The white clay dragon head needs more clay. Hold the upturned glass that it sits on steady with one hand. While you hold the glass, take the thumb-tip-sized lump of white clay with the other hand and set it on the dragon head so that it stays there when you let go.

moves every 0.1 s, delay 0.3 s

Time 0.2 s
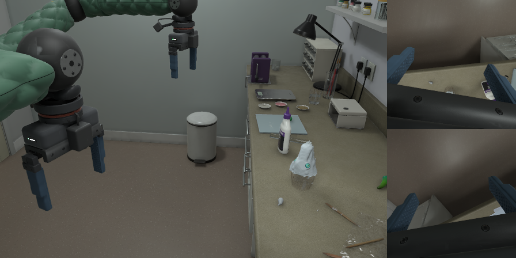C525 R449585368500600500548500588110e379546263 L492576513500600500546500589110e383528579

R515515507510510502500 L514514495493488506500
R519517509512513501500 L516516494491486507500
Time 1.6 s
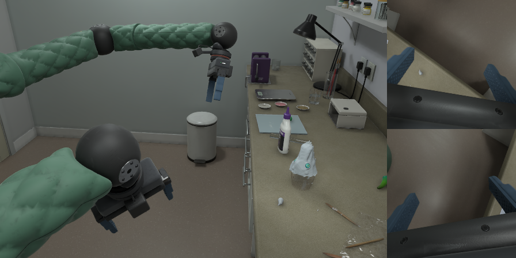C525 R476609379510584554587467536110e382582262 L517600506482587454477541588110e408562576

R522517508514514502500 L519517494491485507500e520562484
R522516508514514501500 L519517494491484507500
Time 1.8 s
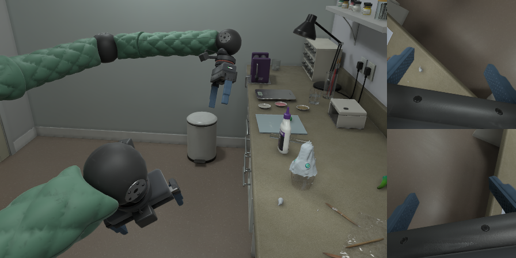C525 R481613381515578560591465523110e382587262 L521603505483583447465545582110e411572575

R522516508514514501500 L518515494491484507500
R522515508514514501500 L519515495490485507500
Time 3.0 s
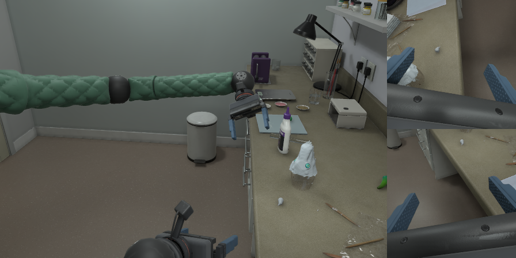C525 R511635390552539576585480451110e381621273 L549626498507552415413545521110e420607564

R521515505512513501500 L522517496491484507500
R518514505511512501500 L522516497491484507500
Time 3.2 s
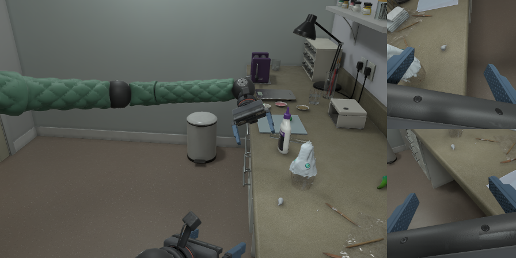C525 R516639392560532573580486441110e381626276 L554629497514547413409541508110e420612562

R513509503509509501500 L521516497491484507500e508521484
R508505502506506501500 L522515497491484507500e509520483
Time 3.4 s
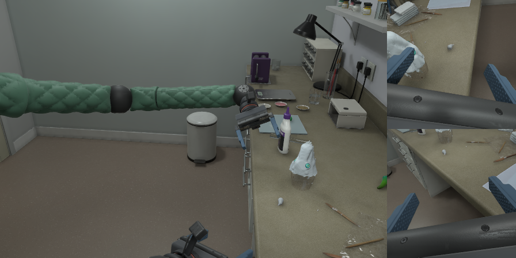C525 R521643393566526570574492433110e381630280 L559633496521542412407536495110e421616559

R504501500503504500500 L522516497491484508500e510520482
L522516498490485508500e510521480
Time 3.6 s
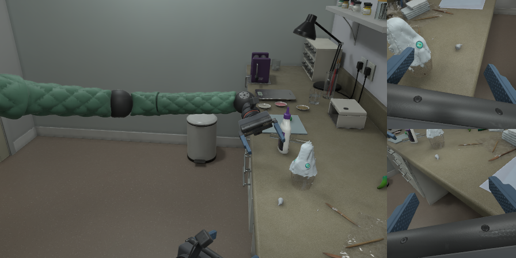C525 R524645393571522567569498428110e381634283 L564637496528538412406530483110e421619557

L522517498491485507500
R498497501 L522516498491484507500
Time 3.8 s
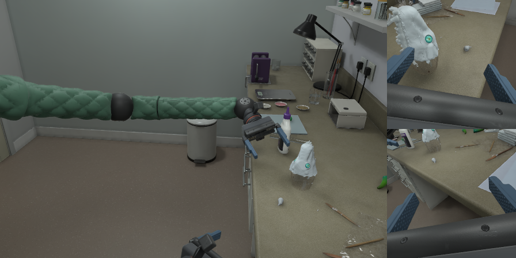C525 R526646393572521566567500426110e381637285 L569641495536534413407523471110e422622555

L520514498492485507500
L518513499493487506500
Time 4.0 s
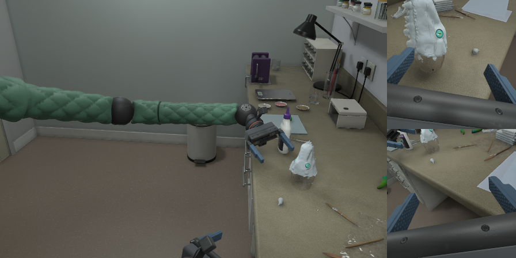C525 R526646393573521565567500426110e381638285 L574645495543531415410515460110e423626553

L513510499494490504500
L508506499496493503500
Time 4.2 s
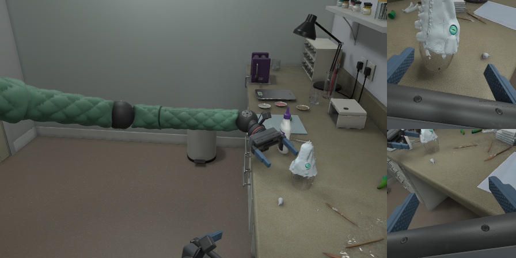C525 R526646393573521565567500426110e381638286 L578648494551528418414508449110e424629551

L503501500
L500499500
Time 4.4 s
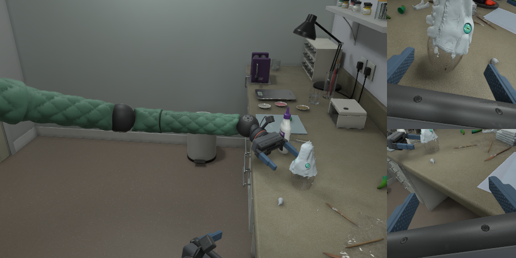C525 R526646393573521565567500426110e381638286 L582651494555526421418502443110e424631549

hold
hold
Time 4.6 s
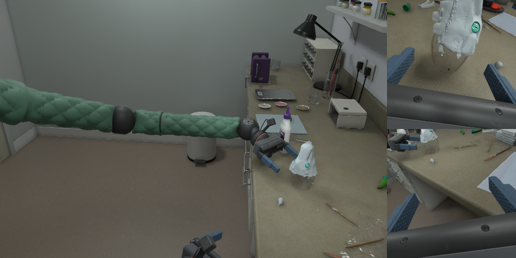C525 R526646393573521565567500426110e381638285 L583652494558526422420500440110e424631548

hold
hold
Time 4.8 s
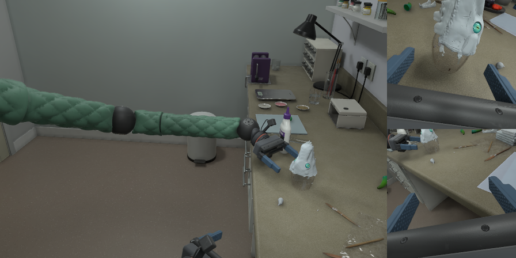C525 R526646393573521565567500426110e381638285 L583652494558526422420500440110e425632548

hold
L497496501
L496495501
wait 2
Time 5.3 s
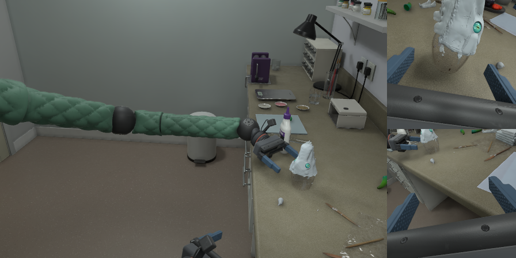C525 R526646393573521565567500426110e381638285 L583652494558526422420500440110e424631548

hold
L501499496500499500482
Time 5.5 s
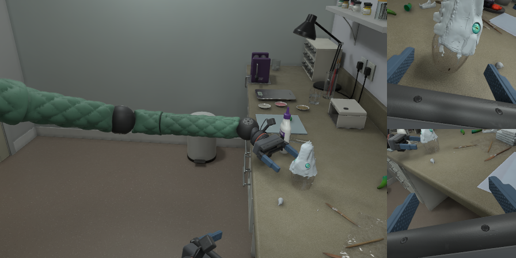C525 R526646393573521565567500426110e381638285 L583652494558526423420500440110e424631549

L504500493
L508503487
L512505483
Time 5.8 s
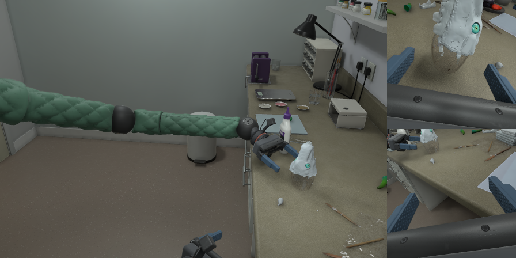C525 R526646393573521565567500426110e381638285 L583652494558526423420500440110e424631548

L515507479
L515506478
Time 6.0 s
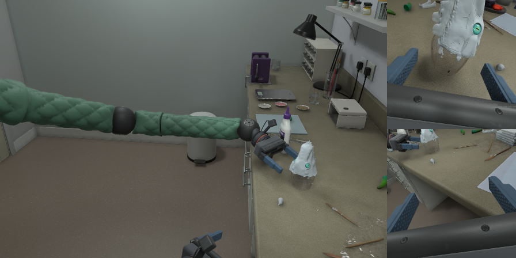C525 R526646393573521565567500426110e381638285 L585653491558526423420500440092e426632546

L513505481
L510504485499499500500
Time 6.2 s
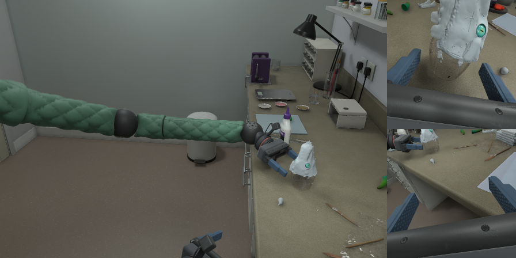C525 R526646393573521565567500426110e381638286 L588655487558526423420500440092e429634541

L506501491
L503500494
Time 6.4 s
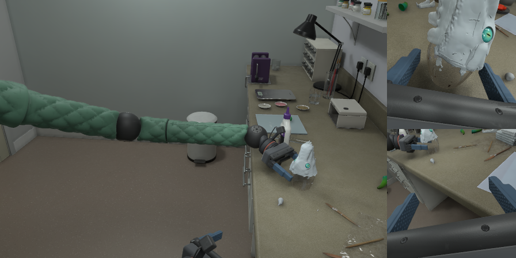C525 R526646393573521565567500426110e381638286 L591657483558526423420500440092e432635537

R497498501
L499498499
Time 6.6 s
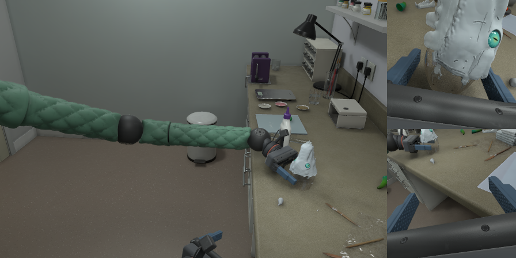C525 R526646393573521565567500426110e381638286 L593657481558525423420499439092e434636534

hold
L498498500501500500477
